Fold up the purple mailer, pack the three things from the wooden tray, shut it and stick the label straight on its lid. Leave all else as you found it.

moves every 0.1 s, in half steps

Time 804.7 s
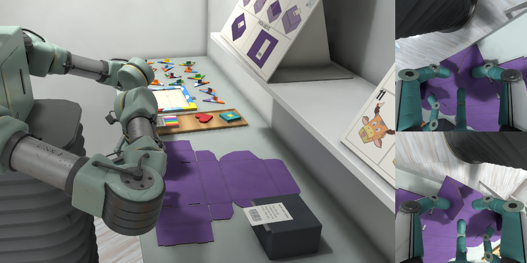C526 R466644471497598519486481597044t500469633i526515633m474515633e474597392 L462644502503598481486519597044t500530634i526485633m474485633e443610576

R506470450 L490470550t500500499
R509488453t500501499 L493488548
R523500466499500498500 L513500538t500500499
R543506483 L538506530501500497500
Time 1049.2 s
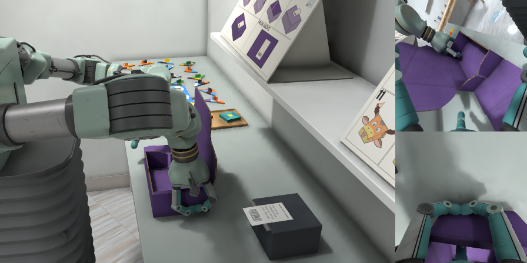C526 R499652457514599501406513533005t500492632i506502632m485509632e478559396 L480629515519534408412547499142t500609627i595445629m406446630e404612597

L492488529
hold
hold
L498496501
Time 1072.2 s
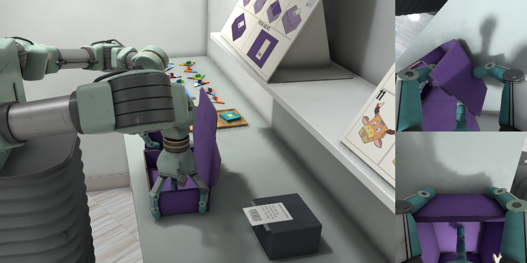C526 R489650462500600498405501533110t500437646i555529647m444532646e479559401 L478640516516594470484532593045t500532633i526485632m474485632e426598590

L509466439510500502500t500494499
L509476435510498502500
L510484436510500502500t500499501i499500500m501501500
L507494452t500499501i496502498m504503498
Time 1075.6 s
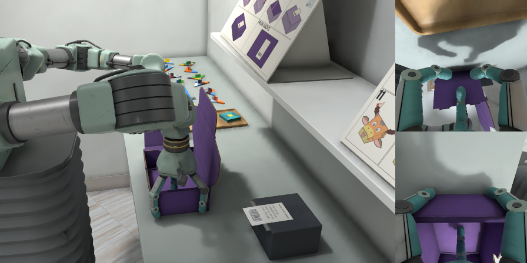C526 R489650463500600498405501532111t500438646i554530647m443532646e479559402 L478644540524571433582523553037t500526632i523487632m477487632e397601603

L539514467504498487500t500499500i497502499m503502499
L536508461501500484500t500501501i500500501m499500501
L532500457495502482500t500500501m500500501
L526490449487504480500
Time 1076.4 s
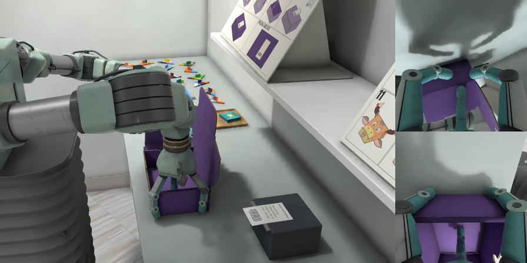C526 R489650463500600498405501532111t500438646i554530647m443532646e479559402 L486642524533556424587514548035t500526633i522487633m478488633e403609599

L514476435481506494500m499499500
L513476437485504497500
L511478443489504497500
L508484449495502498500
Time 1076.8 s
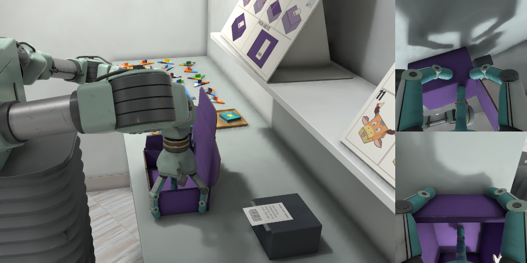C526 R489650463500600498405501532111t500438646i554530647m443532646e479559402 L489638515532549419588515544035t500526633i522487633m478487632e407613595

L505492457504498500500
L502498465521494503500m498499501
L501500475541488506500
L499502480558482508500
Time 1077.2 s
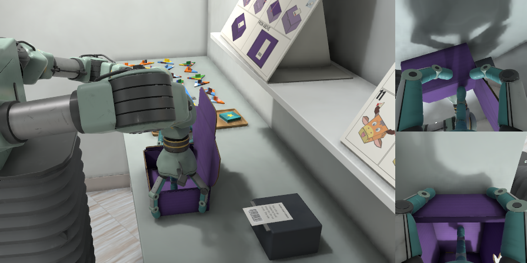C526 R489650463500600497405501532111t500438646i555530647m443532646e479559402 L489638511534559427586512549036t500526633i522487632m477487632e411611594

L497506481571478511500
L497510481582474515500m499499502
L498512483587470516500
L496516484588470518500t500499500
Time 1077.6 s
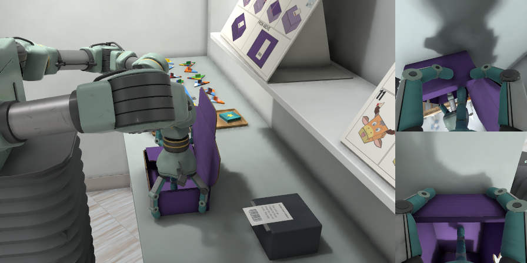C526 R489650463500600498405501532111t500438646i555530647m443532646e479559402 L489640510536585461579495561037t500527632i522488632m476487632e424600590

L495522487587470521500i500498501
L496520488578476521500m501498501
L496518493566482520500i500498500
L496526497544488520500i500497500m502499500
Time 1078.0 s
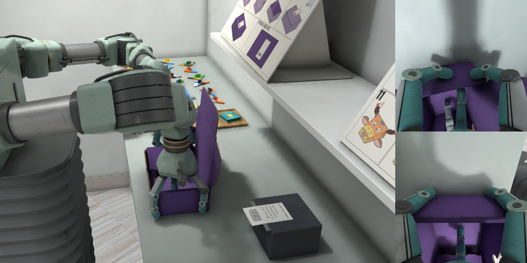C526 R489650462500600498406501533111t500438646i554530647m442532646e479559402 L488644510528596501572478566038t500527633i523488633m476486633e443588576

L498536501522494520500t500498500
L497542504504500521500m502500500
L498542505494502519500i499498501
L498532505492502515500m502501500
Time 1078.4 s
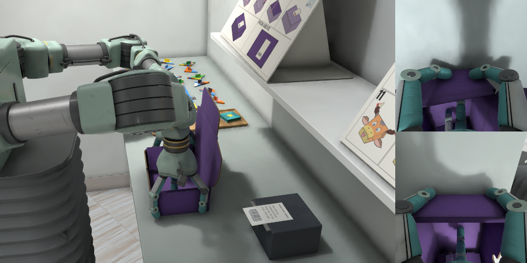C526 R489650462500600498406501533111t500438646i554530647m442532646e479559402 L488649510519598505573483566038t500525633i524486633m476485633e447588571

Li498499500
Li498500500m503502499
hold
hold
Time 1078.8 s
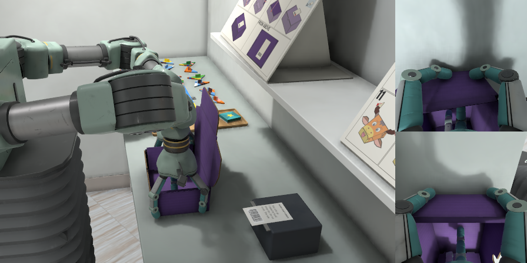C526 R489650462500600498406501533111t500438646i554530647m442532646e479559402 L488651510516599503574486566037t500525633i523486633m476486633e447589571

Lm504502499
Lt500501500i495503500m502501500
L497504504502500504500m501501500
L497506504505500504500i495503499
L498506505i494503499m501500500
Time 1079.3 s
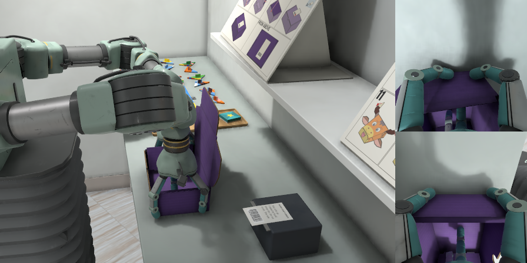C526 R489650462500600498406501533111t500438646i554530647m442532646e479559402 L488651510515599503574486566036t500526633i521488634m476486633e447589571

Li494503499m501500500
L497504508i494503499
L497504508i494503499m500500501
L497504508i494503499
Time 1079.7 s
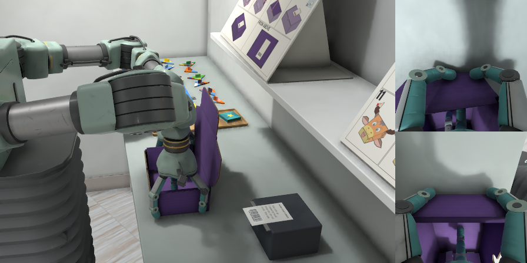C526 R489650462500600498406501533111t500438646i554530647m442532646e479559402 L488651511515599504574486566033t500526633i517491634m475486632e447589571

L497504508i494502499m500500501
L497504508i494502499
Li494502499
Li494503499m500500501
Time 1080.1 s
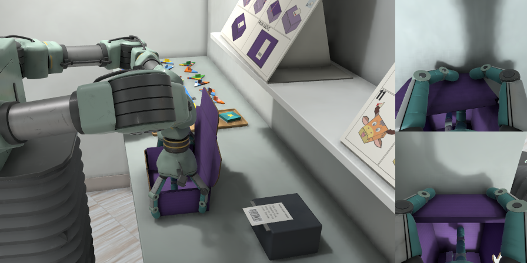C526 R489650462500600498406501533111t500438646i554530647m442532646e479559402 L488651512515599504574486566031t500526633i513494634m474485632e447589571

Li494503499
Li494503499
L497504504i493502498
Lt500496499i494502496m504502499
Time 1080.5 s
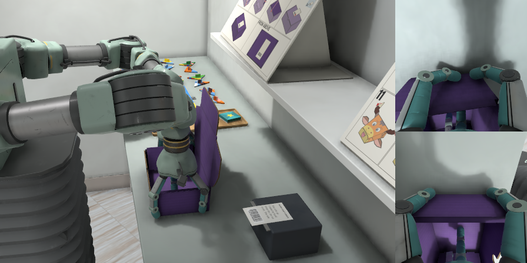C526 R489650462500600498406501533111t500438646i554530647m442532646e479559402 L488651512515599504574486566029t500526633i509496634m473484632e446589571

Lt500490495i487506489m513507494
Lt500485492i481509481m520511488
Lt500487492i480509480m522512486
Lt500490496i480506484m522511487
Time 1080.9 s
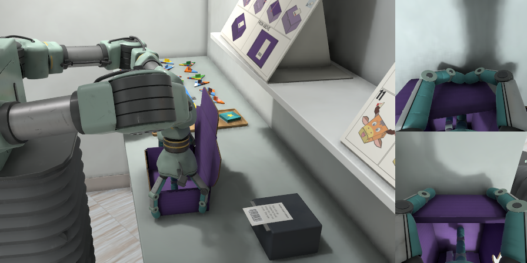C526 R489650463500600498406501533111t500438646i554531647m442532646e479559402 L487652512514599505574486566015t500515627i505503629m477489631e446590571

L500494500500500500500t500495499i484503490m516508491
Lt500498501i489501495m509504496
Lt500502502i494498499m503501500
Lt500506503i498495501m499498501
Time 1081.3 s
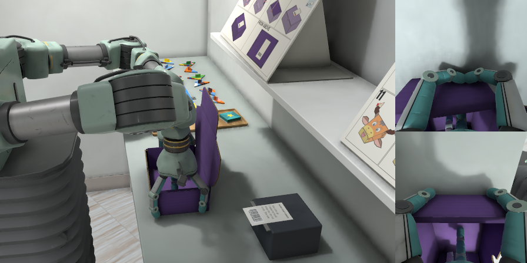C526 R489650463500600498406501533111t500438646i554531647m441532646e479559402 L487652512514599505574486566013t500515629i505503631m480489631e446589571

hold
Lt500501501i495498498m502501499
Lt500493496i487503491m511507494
Lt500487492i481507483m518511488
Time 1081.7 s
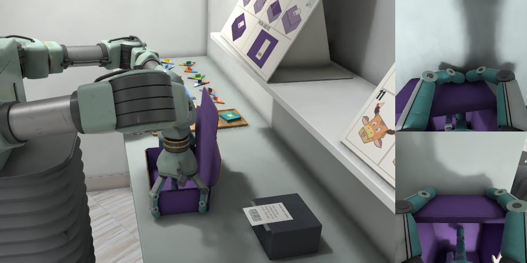C526 R489650463500600498406501533111t500438646i554531647m441532646e479559402 L487652512514599505574486566015t500517631i505502631m479488631e446589572

Lt500489492i481507482m518511487
Lt500490495i480506484m518509488
Lt500494497i485503490m512506492
Lt500499500i490500496m507503497
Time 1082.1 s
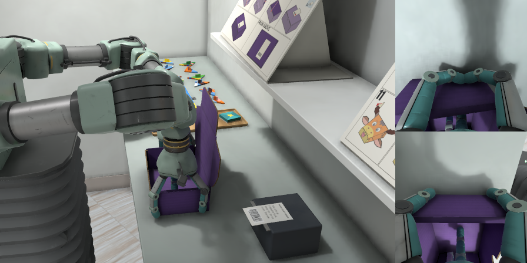C526 R489650463500600498406501533111t500438646i554531647m441532646e479559402 L487652512514599505574487566010t500513630i504503630m482491631e446589572

Lt500503501i495497499m501500499
Lt500504502i496496500m500499500
hold
Lt500499500i493498497m504502498
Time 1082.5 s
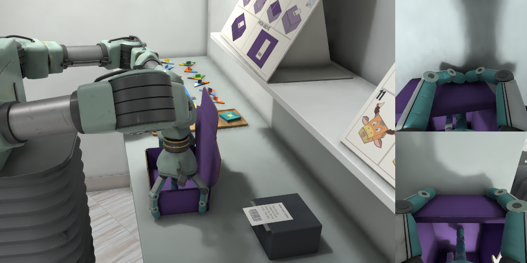C526 R489650463500600498406501533111t500438646i554531647m441532646e479559402 L487651512514599505574486566014t500517631i504502632m480489632e446589572

L498502496486502498500t500494497i488502492m511506494
L498502496470504495500t500488492i482505484m517510488
L499504498458506492500t500489492i480506482m518510487
L502502499453508491500t500493496i484503489m513506492
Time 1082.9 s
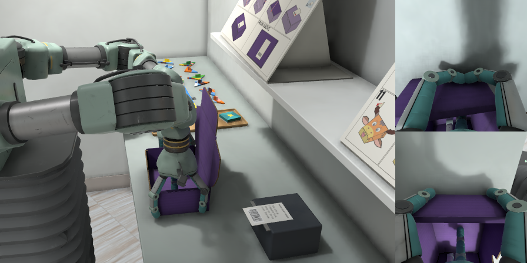C526 R489650463500600498406501533111t500438646i554531647m441532646e479559402 L487652512515599494574492566009t500513629i504503630m483491631e442593576

L501500497454508490500t500498499i489500495m507503496
L501500497457508491500t500502501i494497499m501500499
L501500497467506492500t500504502i495496500m500500499
Li495495500
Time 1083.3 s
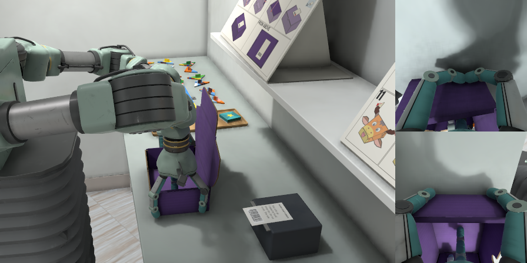C526 R489650463500600498406501533111t500438646i554531647m442532646e479559402 L488652512519594472577504564013t500516630i504503631m481489633e433600584

L500498496499500498500
L499496494517498503500t500499500i494496498m505503497
L498496492530496507500t500492495i486501491m513508491
L500494491539496507500t500487491i480505483m520512484
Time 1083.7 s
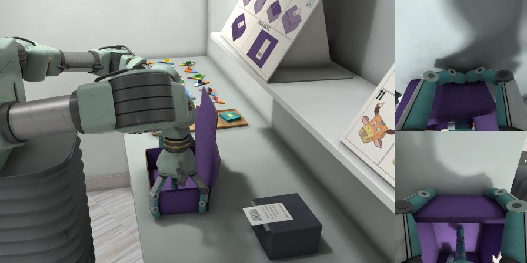C526 R489650463500600498406501533111t500438646i554531647m442532646e479559402 L488652512519595475576502565012t500516631i504503631m481489632e434599583

L500494491545494509500t500488492i480505483m519511485
L500490491549494509500t500493496i485502489m512506492
L499490494542494508500t500498498i489499494m506503496
Lt500502500i494496499m500499500
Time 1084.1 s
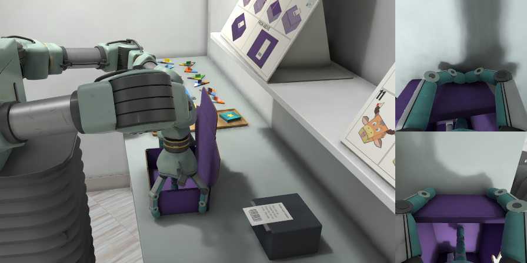C526 R489650463500600498406501533111t500438646i554531647m442532646e479559402 L487652512514599499574490566009t500515630i503504631m485492630e444592574

L500492496t500503501i496494500m498498501
hold
Lt500500499i494496498m501501500
Lt500493496i486501490m509506494
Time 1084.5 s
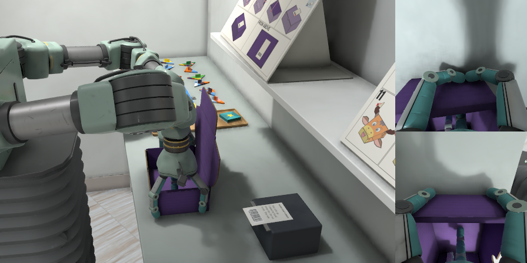C526 R489650463500600498406501533111t500438646i554531647m441532646e479559402 L488652512514599505574487566012t500517631i504502632m483489631e446590571

Lt500487492i480505482m516510488
Lt500487492i478506479m517510487
Lt500492495i482504485m512507491
Lt500496498i487501491m508504496
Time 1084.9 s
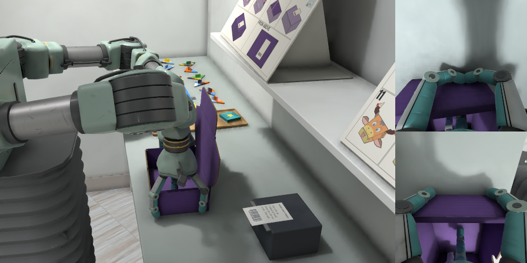C526 R489650463500600498406501533111t500438646i554531647m441532646e479559402 L487652512513599505574487566007t500514630i503503631m485492630e446590571

Lt500501500i492498496m502501499
L499494498t500503501i496496499m498499501
Lt500503501
hold
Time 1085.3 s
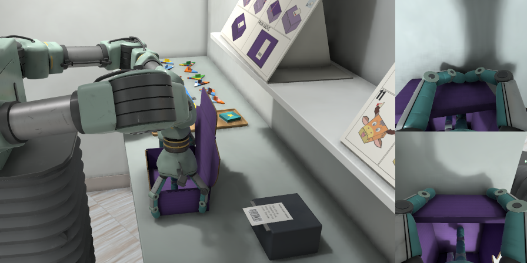C526 R489650463500600498406501533111t500438646i554531647m441532646e479559402 L487652513514599505574487566011t500516631i504502632m483490631e446590571

Lt500498499i492498495m504502498
Lt500491495i485503488m512507492
Lt500486491i478507479m518511486
Lt500490494i480506482m515509489
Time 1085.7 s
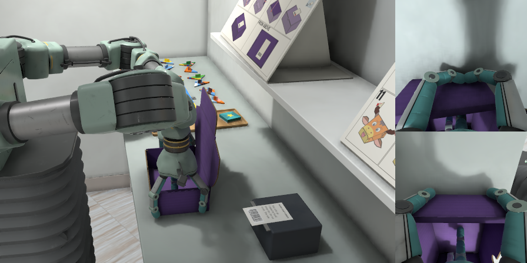C526 R489650463500600498406501533111t500438646i554531647m441532646e479559402 L487652513513599505574487566007t500513630i503502632m485491630e446590572

Lt500494496i485503488m510506493
Lt500499499i490500494m505502497
Lt500503501i495497498m500499500
Lt500503501i496496499m499499501
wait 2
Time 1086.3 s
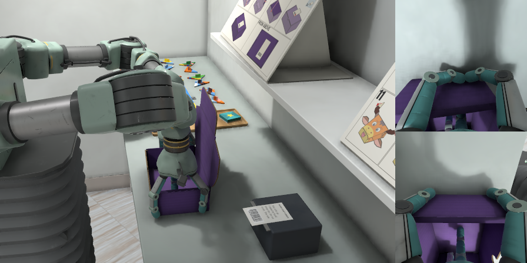C526 R489650463500600498406501533111t500438646i554531647m441532646e479559402 L487652513514599505574487566011t500516631i503502632m483490632e446590572

L498498496t500494497i488501491m509505495
Lt500488492i481506482m516510488
Lt500487491i478507479m518511486
Lt500492495i483504485m513507491
Lt500496497i487501491m508504495
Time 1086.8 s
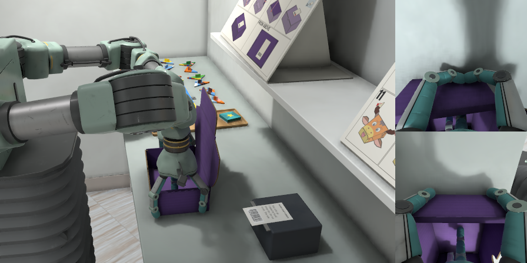C526 R489650463500600498406501533111t500438646i554531647m441532646e479559402 L487652513513599505574487566007t500514630i503503632m485492631e446590572

Lt500501500i492498496m502501499
Lt500503501i496496499m499499500
Lt500503501
hold
Lt500499499i493498496m503502498
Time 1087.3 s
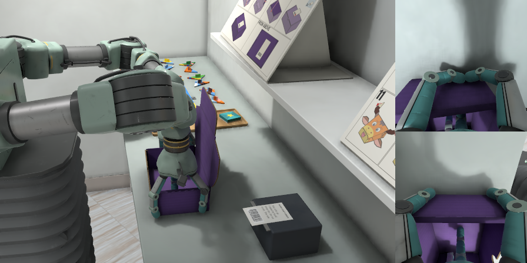C526 R489650463500600498406501533111t500438646i554531647m441532646e479559402 L487652513514599505574487566011t500517631i503502632m483490631e446590572

Lt500492495i485502488m511507493
Lt500486491i479506480m518510487
Lt500489493i480506481m516509488
Lt500494496i485503488m511506493
Lt500498498i489500493m506503497
Lt500503501i495496498m500499500
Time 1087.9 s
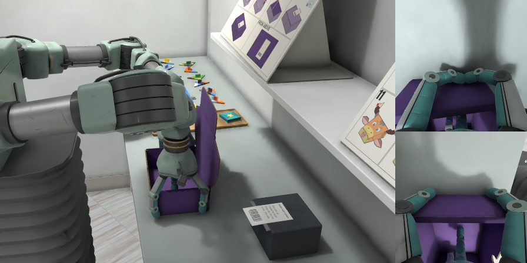C526 R489650463500600498406501533111t500438646i554531647m441532646e479559402 L487652513513599505574487566008t500514630i503503632m485492630e446590572

Lt500503501i496496499m499499501
hold
Li495497498m501501500
Lt500494496i487501490m509506494
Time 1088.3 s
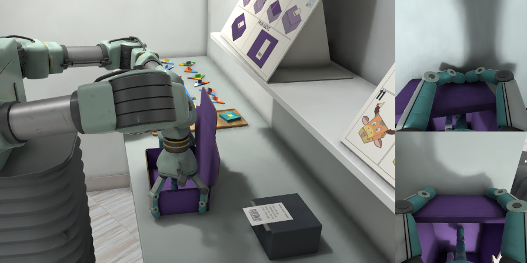C526 R489650463500600498406501533111t500438646i554531647m441532646e479559402 L487652513514599505574487566011t500517631i504502632m483490631e446590572

Lt500488492i480505482m516510488
Lt500487492i479506480m517510487
Lt500493496i484503487m512506492
Lt500497498i488500492m507503496
Lt500502500i494497497m501500499
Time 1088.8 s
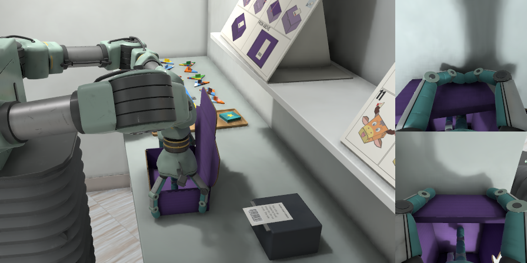C526 R489650463500600498406501533111t500438646i554531647m441532646e479559402 L487652513513599505574487566008t500514630i503503632m485492631e446590572

Lt500503501i496496499m499499501
hold
Li495497498m501500500
Lt500494496i487501490m509506494
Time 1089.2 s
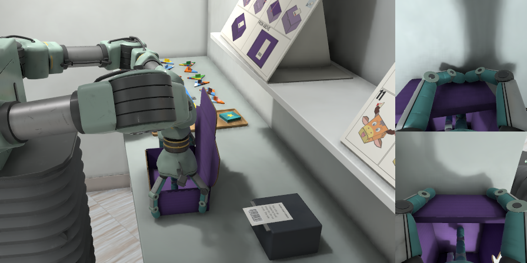C526 R489650463500600498406501533111t500438646i554531647m441532646e479559402 L487652513514599505574487566011t500516631i503502632m484490631e446590572

Lt500488492i481505482m516510488
Lt500488491i479506479m517510486
Lt500492495i483504485m513507491
Lt500497498i487501491m508504495
Lt500501500i493497496m502501499
Lt500504501i496495499m499499501
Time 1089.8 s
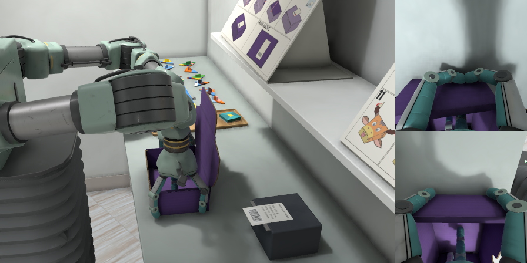C526 R489650463500600498406501533111t500438646i554531647m441532646e479559402 L487652513513599505574487566008t500515630i503502632m485491631e446590572

hold
Lt500502501
Lt500496498i490500493m506504496
Lt500489494i483504486m513508491
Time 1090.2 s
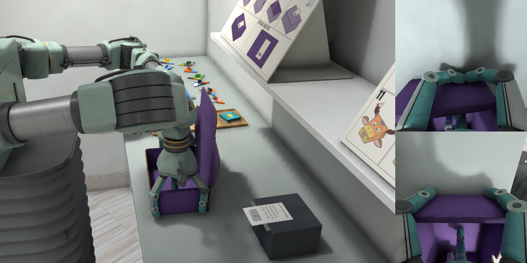C526 R489650463500600498406501533111t500438646i554531647m441532646e479559402 L487652513513599505574487566009t500515630i503502632m485491631e446590572

Lt500485491i478507479m518511486
Lt500489493i480506481m516509488
Lt500493496i484503488m511506493
Lt500498498i489500493m506503497
Lt500502501i494497498m501500500
Lt500504501i496496499m499499501
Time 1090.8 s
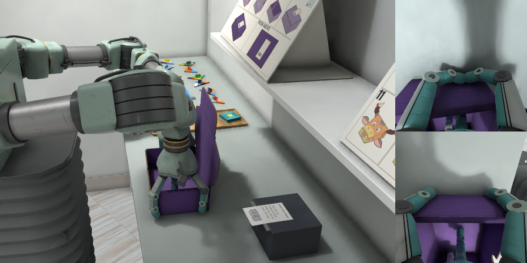C526 R489650463500600498406501533111t500438646i554531647m441532646e479559402 L487652513514599505574487566009t500515631i503502632m484491631e446590572

hold
hold
Lt500494497i488501492m508505495
Lt500488493i481505484m515509489
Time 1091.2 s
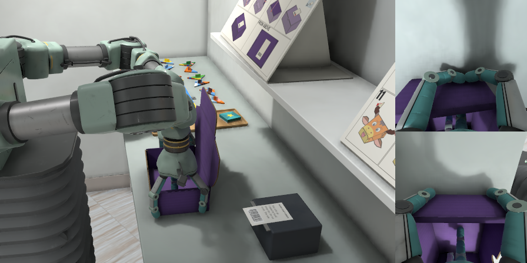C526 R489650463500600498406501533111t500438646i554531647m441532646e479559402 L487652513513599505574487566008t500515630i503503632m485491631e446590572

Lt500486491i478507479m518510486
Lt500491494i481505484m514508490
Lt500495496i486502489m509505494
Lt500499499i491499495m504502498
R495504498 Lt500503501i496496499m499499501
R497488495495500498500 Lt500503501
R499466489495502498500
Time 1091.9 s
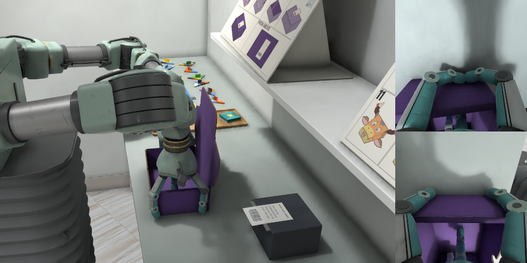C526 R489650462500600497406501533111t500438646i554531647m441532646e479559402 L487652513514599505574487566010t500516631i503502632m484490631e446590572

R501428488 Lt500499499i493498496m503502498
R501394488497502499500t500499500i501501500m503499500 Lt500492495i486504488m511507492
R493382490507502501500 Lt500486491i480508480m518511486
R485390492518500504500 Lm519510486
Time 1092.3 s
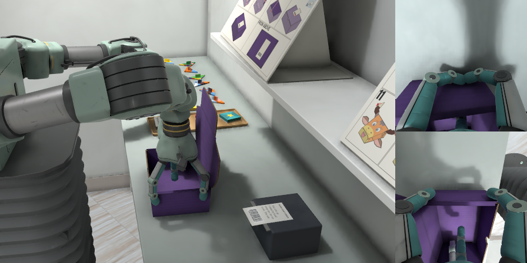C526 R489638461501600496406502534111t500437646i554531647m444532646e476551399 L487652512514599505574487566007t500513629i501502631m483491631e446590571

R474408493530500507500 Lt500492495i484505485m515508490
R469426491540500509500e476494404 Lt500497497i489502491m510505494
R469442491539500507500e479510405 Lt500501500i494498496m505502498
R472456494535500507500e481514420 Lt500504502i498496500m501499501
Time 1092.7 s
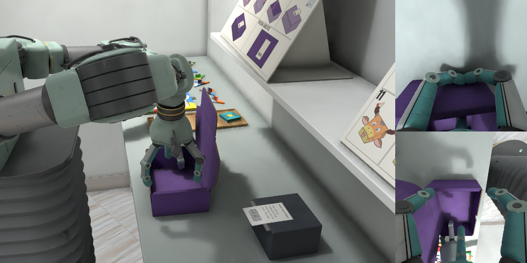C526 R485625460497599514406493534111t500437646i555531647m445532646e472548386 L487652512513599505574487566008t500514630i501502631m483491631e446590571

R480470497522500504500 Lm501500500
R488484499513500503500 Lt500502501i497497499
Lt500495497i490502493m508505495
Lt500489493i484507485m515509489
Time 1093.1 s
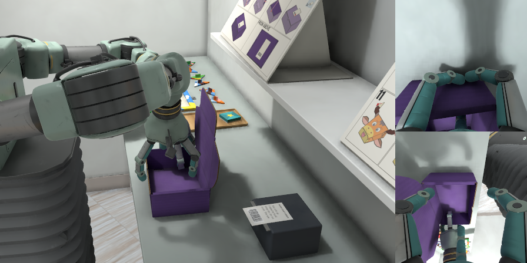C526 R483621460496597524406488533111t500437646i555531647m445532646e471549379 L487652512514599505574487566009t500516631i501501632m483490632e446590571

R497498499 Lt500486491i480509480m519511485
Lt500490493i482507482m518510487
Lt500494496i487503488m513506492
Lt500499499i491500494m508503496
Lt500503501i497497499m503500500
Rt500502501i499500500m501499501 Lt500504501i498496499m501500500
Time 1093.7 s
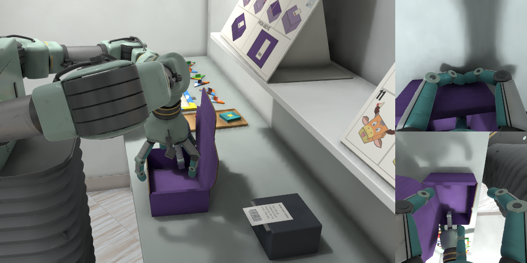C526 R483621460495597524406488533111t500437646i555531647m445532646e471549379 L487652512513599505574487566008t500514630i501502632m483491631e446590571

Rt500519506i496499503m504498503 Lt500503501
Rt500544507i478490508m521487509 Lt500501501i497498499
Rt500566498i465483508m530482509 Lt500499500
Rt500574480i463482505m534480506 Li496500498
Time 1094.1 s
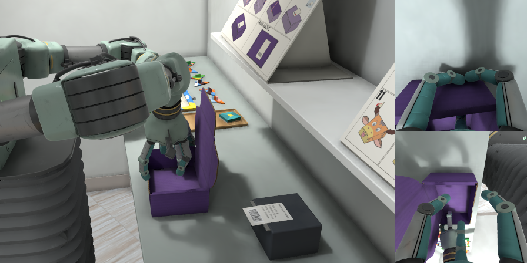C526 R483621460495597524406488533060t500478654i539525654m459523655e471549379 L487652512514599505574487566010t500517631i501500632m482489632e446590571

Rt500552479i477490502 Lt500498500i496500498
Rt500527484i490496500
Rt500511492i494497499m508495498
Li497500498
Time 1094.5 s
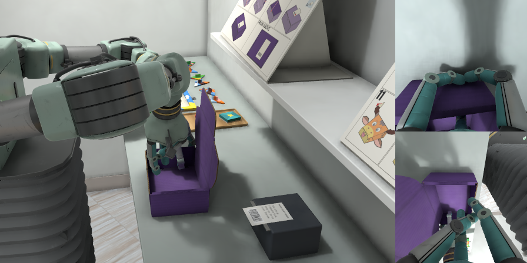C526 R483621460495597524406488533032t500530632i516514656m483509656e471549379 L487652512514599505574487566009t500515631i501501632m482489632e446590571

Rt500503498 Lt500498499i495501497m504502498
Ri498499500 Lt500491496i488506490m512507493
Rt500501499 Lt500486491i481510481m519511486
Lt500488492
